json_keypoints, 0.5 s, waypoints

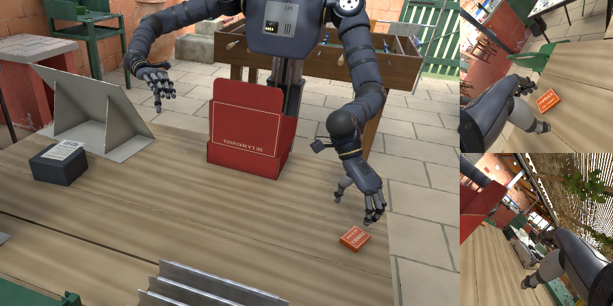R 595 -196 1022, 44 54 -71, 31 65 69, 93, tips 15 -7 124, 21 100 125, 4 101 126, -13 101 122, -27 98 106. L 645 390 871, -1 0 -100, -52 -85 1, 79, tips 15 1 124, 21 -94 126, 4 -94 125, -12 -95 122, -26 -92 108. Base. Camera 1382 337 1422, -79 -32 -52, -40 92 5
{"right": {"points": [542.0, -260.9, 1108.1, 577.4, -232.8, 983.5, 612.8, -159.1, 1061.2], "thumb": [14.6, -7.2, 124.2], "index": [21.2, 100.4, 125.2], "middle": [3.7, 100.7, 125.7], "ring": [-12.5, 100.8, 121.7], "little": [-27.4, 98.0, 105.6]}, "left": {"points": [645.7, 390.7, 990.6, 619.1, 347.9, 870.9, 671.0, 432.6, 870.3], "thumb": [15.3, 0.5, 124.5], "index": [21.4, -94.1, 125.5], "middle": [3.7, -93.5, 125.4], "ring": [-12.4, -94.6, 122.1], "little": [-26.5, -91.9, 108.1]}, "base": [0.0, 0.0, 0.000]}

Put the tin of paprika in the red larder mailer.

{"right": {"points": [542.0, -261.1, 1108.1, 577.5, -232.6, 983.7, 612.6, -159.3, 1061.1], "thumb": [14.6, -6.6, 124.3], "index": [21.2, 99.8, 125.6], "middle": [3.7, 100.8, 125.7], "ring": [-12.5, 100.8, 121.6], "little": [-27.9, 100.0, 104.9]}, "left": {"points": [665.4, 413.6, 985.3, 645.2, 367.7, 865.4, 684.4, 459.1, 865.1], "thumb": [15.3, 0.7, 124.5], "index": [21.3, -94.3, 125.5], "middle": [3.7, -93.7, 125.4], "ring": [-12.4, -94.8, 122.1], "little": [-27.3, -95.3, 106.4]}, "base": [0.1, 0.0, 0.000]}
